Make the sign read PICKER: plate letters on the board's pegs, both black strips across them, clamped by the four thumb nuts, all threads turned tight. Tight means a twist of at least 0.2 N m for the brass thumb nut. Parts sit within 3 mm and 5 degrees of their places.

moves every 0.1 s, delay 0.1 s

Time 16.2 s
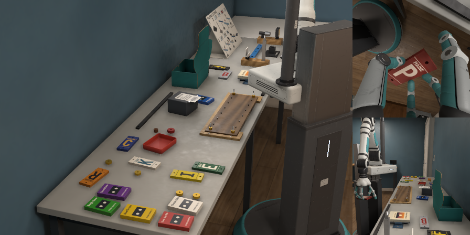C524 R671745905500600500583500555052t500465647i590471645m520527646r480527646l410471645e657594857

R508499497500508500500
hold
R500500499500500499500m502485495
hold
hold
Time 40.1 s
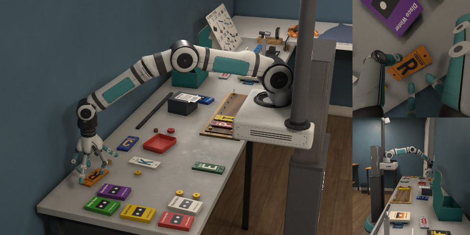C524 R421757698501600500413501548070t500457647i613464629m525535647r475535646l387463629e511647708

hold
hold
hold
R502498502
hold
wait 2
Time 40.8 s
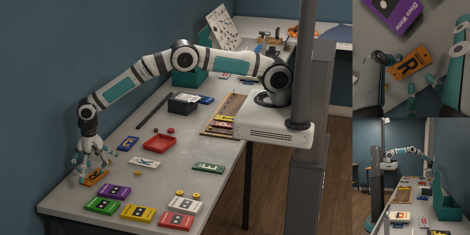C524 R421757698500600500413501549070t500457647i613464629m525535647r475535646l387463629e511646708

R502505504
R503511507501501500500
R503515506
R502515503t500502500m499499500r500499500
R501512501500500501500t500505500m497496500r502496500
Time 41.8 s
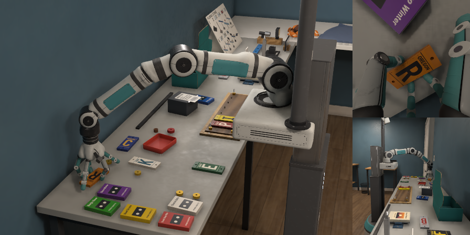C524 R421765700500600500413500549058t500464647i613464629m521530647r478530646l387463629e510651708

Rt500502499m500499500r499500500
Rt500508497i498500502m497495498r503496498l501500501
Rt500514494i494502505m494490495r506491496l504501504
Rt500518493m492487494r508488495l507503507
Ri494502505l507503506
Ri494502505l507503506
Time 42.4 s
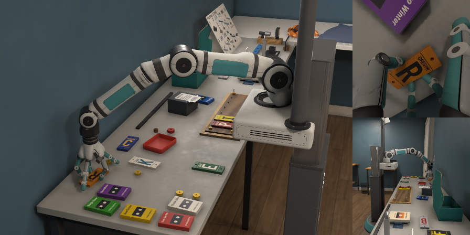C524 R421765700500600500413500549053t500466646i607465634m519529646r481529645l392465633e510651708

Ri494502505r505489496l506502504
Ri494502504m494487495
R501498501i494502504l502500501
R501491501i493502504m495487495r504488496
R502481501i493502504
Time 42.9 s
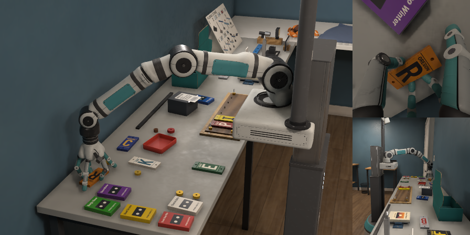C524 R421765700500600501413500549052t500466646i598468641m519529646r481529645l404469642e510651708

R504467503500501501500
R509458507500503500500i495502503
R520457518499506500500
R533464529499508500500
R542478536500509500500i498500501m496486495
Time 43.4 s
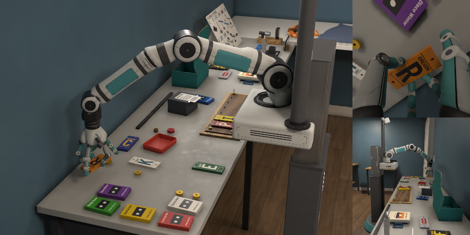C524 R427747706499600500416499555052t500466646i592471644m519529646r481528645l404469643e517629712

R547491540500509499500
R548498542500510499500
R548499542500510500500
R549499542500510500500
R549499542500510499500r503488496
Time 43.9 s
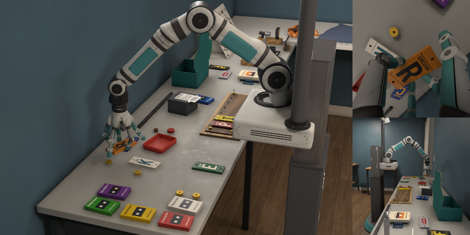C524 R453743727499600500428499569052t500466646i590470645m519528646r481528645l404469643e530610723

R548499542500510499500
R547499542501510499500
R548499542501510499500
R548499542500510500500m497486495
R548499542500510500500
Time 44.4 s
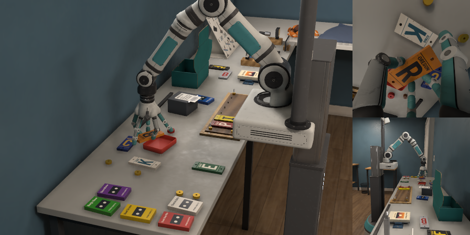C524 R479743750499600500442500582052t500466646i590470645m519528646r481528645l404469643e543600733

R548499542500510499500
R548500542500510499500r502487496
R547500542501510500500
R547499543501510500500
R546499545500510499500
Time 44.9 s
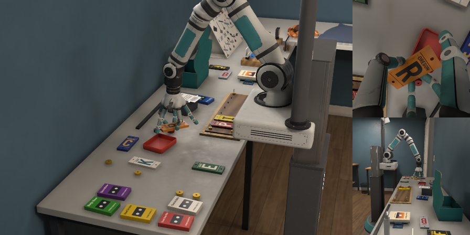C524 R506743772499600500459500591052t500465647i590470645m519528646r481528645l404469643e555595744

R543500547500510499500
R540499549501510499500
R539499550501510499500
R538499551501510500500
R537500552501510500500t500517493m498486496r502487496
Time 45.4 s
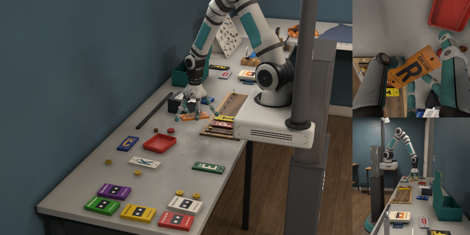C524 R529743798499600499477500597052t500465647i590470645m519528646r481528645l404469643e566596756

R536500553500510499500
R536499553500510499500
R536499552501510500500
R536499552501510500500
R536499552501510499500
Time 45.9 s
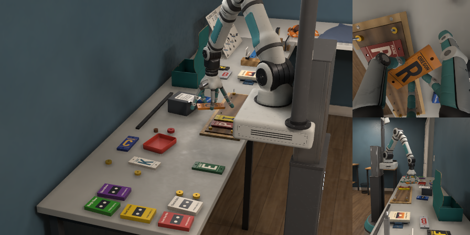C524 R549744826499600499496501600052t500465647i590470645m520528646r481528645l404469643e575602770

R536499552501510499500
R536499551501510500500
R536499551500510500500r501487496
R536499551500510499500
R536500551501510499500
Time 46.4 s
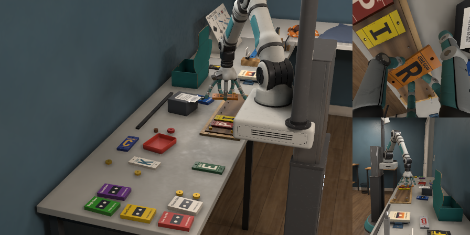C524 R569744855499600499516501599052t500465647i590470645m520528646r481528645l404469643e585612784

R535501550501510500500
R534504546501509500500
R531507542501508500500m499485495r500487496
R523509531501506500500
R514509520501504499500
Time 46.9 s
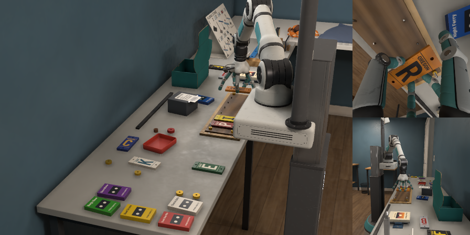C524 R589747882499600499533501594052t500465647i590470645m520527646r480527645l404469643e593630796

R506505509501502499500
R502501502
hold
hold
hold
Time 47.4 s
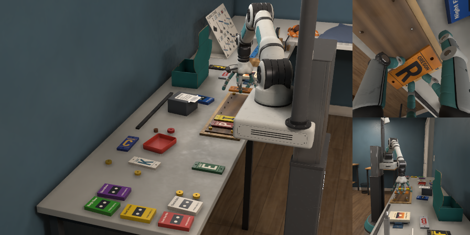C524 R590749884500600500535500594052t500465647i590470645m520527646r480527645l404469643e593633797

hold
R499499498
hold
R499498498
hold
hold
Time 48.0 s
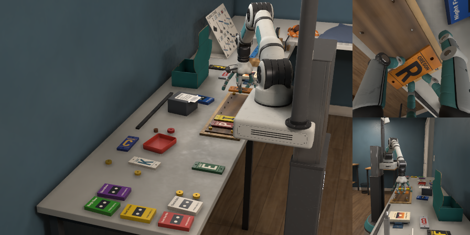C524 R590749884500600500535500594052t500465647i590470645m520527646r480527645l404469643e593632797

R501510499
R501521499
R501523499
R501518499
R501514499
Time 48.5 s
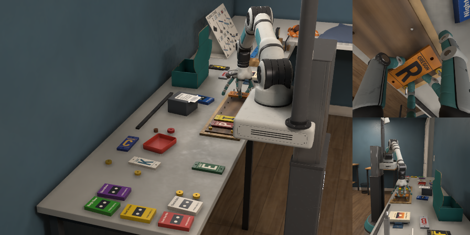C524 R590758884500600500535500594052t500465647i590470645m520527646r480527645l404469643e593638799

R500510499
R500505498t500518492m500486496r500488497
hold
hold
Rt500509497m499493498r500494499l498499499
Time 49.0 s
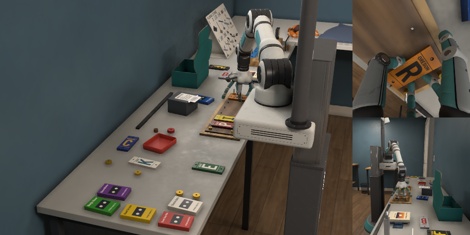C524 R590761884500600500535500594052t500465646i590470645m520528646r480528646l404469643e593640800

Rt500499500m500499500r500499500l499500500
Rm501500500r500500499
Rt500499500m501500500r499500500
Rm501500500r499501500
Rt500499500i501500499m502501500r498501500l498499499
Rt500499500i503499499r498501500l497499498
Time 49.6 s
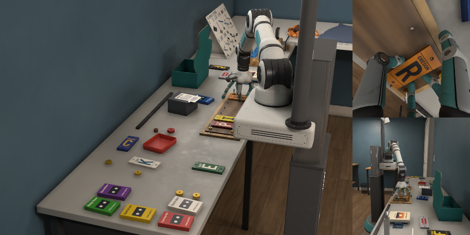C524 R590761884500600500535500594056t500463647i590470645m520529646r479529646l405469643e593640800

Rt500498500m502501500
R500495499m502501500
R500488499
R498478496500499500500t500497500i502499498m502503500r498503500l497499498
R493468490500496500500t500496500i510497493m503504500r497504500l492497494
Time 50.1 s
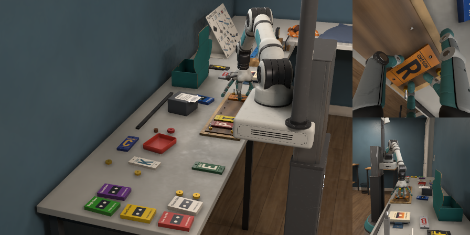C524 R590756883500600500534500594061t500460647i593469644m523531646r478530646l402468641e593636799

R482467479500492500500i513496491l489496491
R470475465500489500500i515496489r498503501
R463486455500486500500i511497491l493498494
R460494452500485500500i507498494m500501500l494499495
R459498451499485500500m500501500
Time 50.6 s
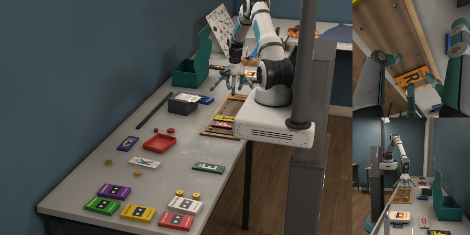C524 R573745865500600501513499599069t500457647i611464631m525534646r474535647l390464631e585617787

R459499452499485500500i502499498l498499498
R460499452500485501500
R460499451500485501500
R460499451499485500500l499500499
R459499452499485500500
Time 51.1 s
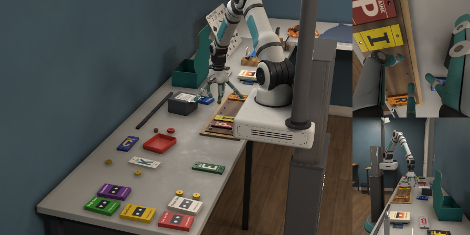C524 R550745839500600500484500599070t500457647i612463629m525535646r474535647l388463630e574606775

R459499453500484500500
R459499453500484501500
R457499454499485501500
R454499458499485500500
R452499461500485500500
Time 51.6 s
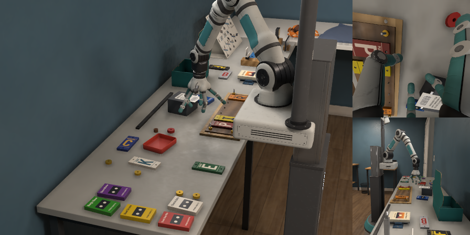C524 R523745812501600500453500588070t500457647i612463629m525535646r474535647l387463629e562602764

R450499464500485501500
R448499466499485501500
R447499468499485501500
R447499468500485501500
R447499468500485500500
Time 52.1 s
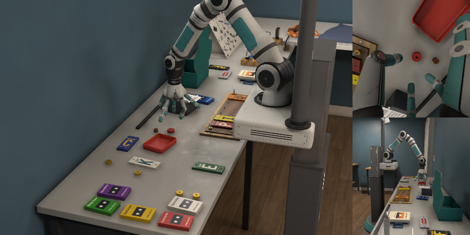C524 R496745796500600501432500573070t500457647i612463629m525535646r474535647l387463629e548605755

R447499468499485500500
R447499468499485501500
R448501469500485501500
R448504469500485501500
R450510470500485501500
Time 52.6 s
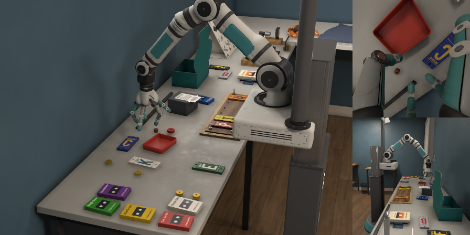C524 R466746779500600500414500551070t500457647i612463629m525535646r474535647l387463629e534614747

R455517473500486501500
R464519478500489501500
R475516485499493501500
R487510492499496501500
R496504498
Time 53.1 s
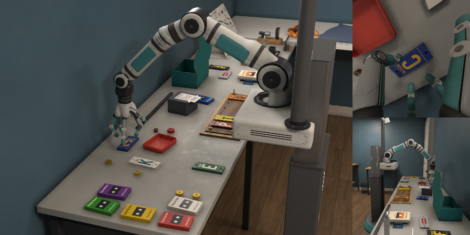C524 R448755769500600500406500535070t500457647i612463629m525535646r474535647l387463629e523627743

hold
hold
R502499500500500500500
R502503502
R504510504
R505516505500501500500
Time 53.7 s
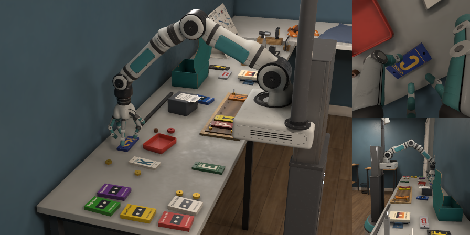C524 R448757769500600500406500534070t500457647i612463629m525535646r474535647l387463629e522628743

R504518503
R502516502t500504500m498497500r503497500
R501511501t500505500m498496500r503496500
R501506501t500505500m498496500r503496500
R501502500t500505500m498496500r503495500
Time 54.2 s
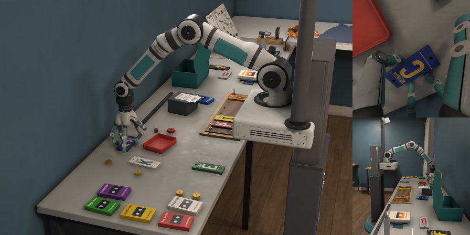C524 R449765770500600500406500535063t500461647i612463629m523532646r477532647l387463629e520633744

Rt500505500m497497500r503495500
Rt500505500m497497500r503496500
Rt500501500m500501500r501499500
Rt500507497i498501502m498496498r504495497l502500502
Rt500513494i495502505m495491496r507490495l506502505
Rt500517493i494502505m492487495r509486494
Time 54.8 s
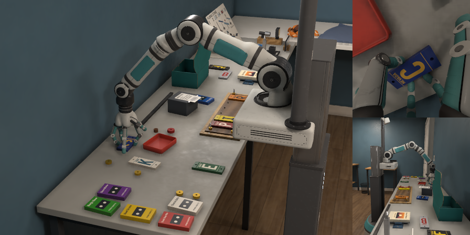C524 R449765770500600500406500535055t500465647i612464630m521530646r479529647l388463629e520633744

Ri494502505l506502505
Ri494502505r507487495l506502505
Ri494502505m495489496r506487495l506502505
Ri494502504l506502504
Ri494502504r505487495l506502504
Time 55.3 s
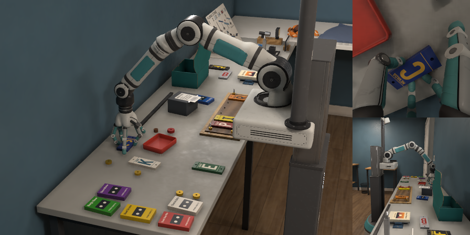C524 R449765770500600500406500535052t500466646i603467638m519529646r481529646l397467638e520633744

Ri495502503m496488496l507502504
R501499501i494502504l507502504
R502499502i494502503r504487495l507502504
hold
Ri497501501m497488496l504502502
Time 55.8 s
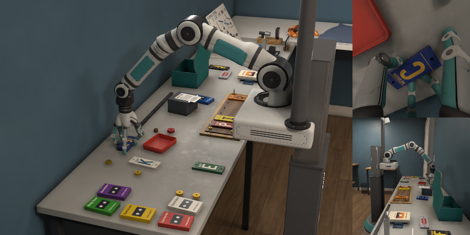C524 R450765771500600500406500535052t500466646i594470643m519528646r481528646l407470643e520633745

Ri496501502l503501501
hold
R501498500r503486495
R501491500
R502482500
